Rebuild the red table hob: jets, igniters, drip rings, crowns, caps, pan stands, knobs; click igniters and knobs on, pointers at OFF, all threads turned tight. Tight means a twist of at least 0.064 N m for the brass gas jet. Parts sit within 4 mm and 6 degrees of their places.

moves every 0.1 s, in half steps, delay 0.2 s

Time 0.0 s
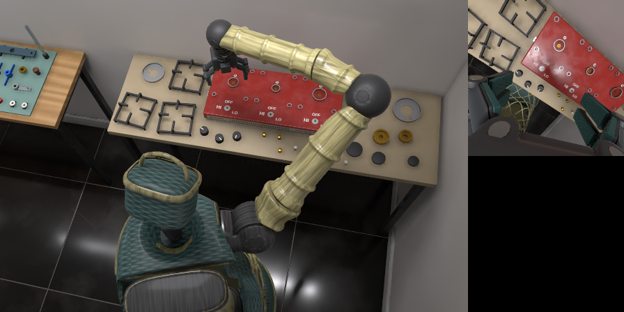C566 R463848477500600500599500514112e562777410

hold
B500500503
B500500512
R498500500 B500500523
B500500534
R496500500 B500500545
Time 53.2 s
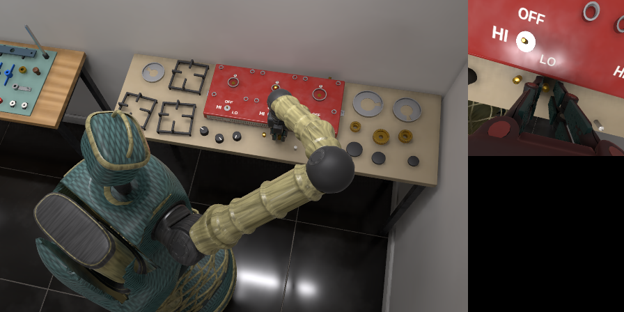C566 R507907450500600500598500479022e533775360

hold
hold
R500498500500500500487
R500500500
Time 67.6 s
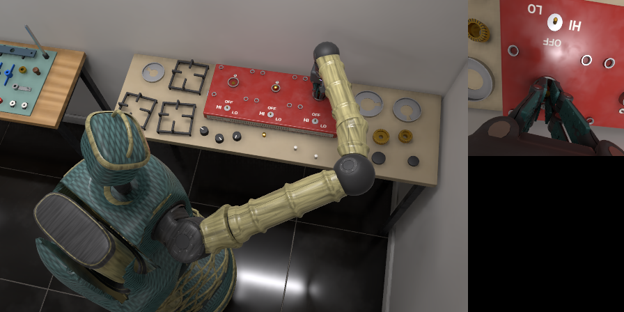C566 R547895488500600500416499555008e554815371

R498498500500606500500e490478504
R498498498500604498500
R498498500500604498500e486472506
R498498500500604500500
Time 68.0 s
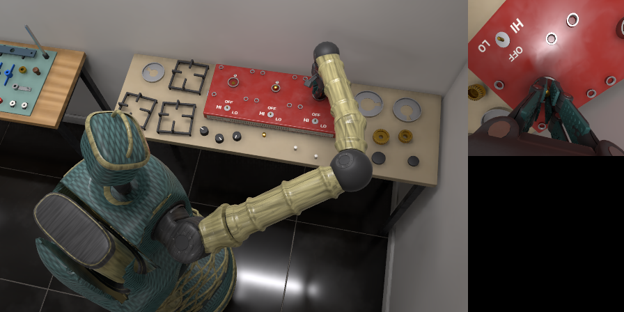C566 R547895488500600500481500598008e551809372

R498498500500604500500e484470510
R498498500498604500500
R498498500498604500500e480468512
R498498498500604498500
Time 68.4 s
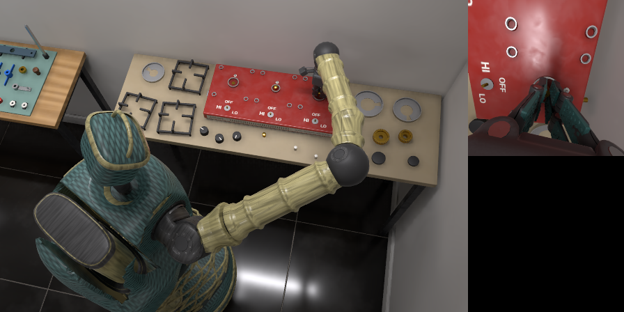C566 R547895488499600500558500582008e547802374

R498498498500604498500e478466512
R498498500498606500500
R498498500498608500500e472462518
R498498498500608498500
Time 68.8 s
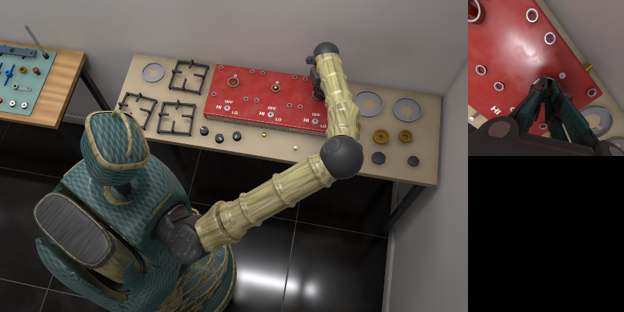C566 R547896488499600500599501515008e542795377

R498498498500610498500e464458520
R498498498498610500500
R498498498498608500500e460460525
R498498498498612498500
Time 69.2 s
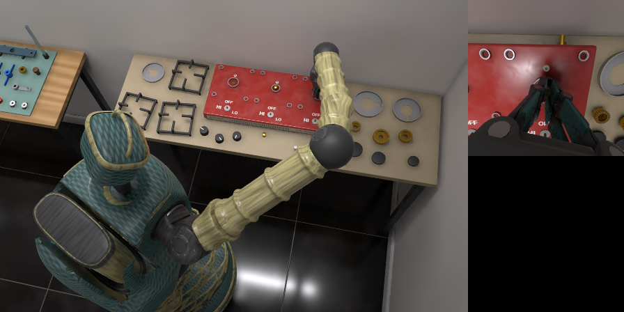C566 R547896488500600500577501436008e535786381

R498498498500614500500e450458531
R498498498500614500500e450462531
R498498498498614500500
R498496498498614498500e439462541
